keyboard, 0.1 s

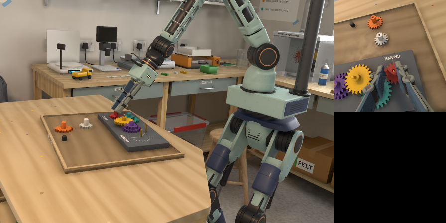R -152 368 1258, -53 79 -31, -50 0 87, 25. Camera 441, 2 28 96, 100 -8 0

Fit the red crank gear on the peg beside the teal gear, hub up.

> z12
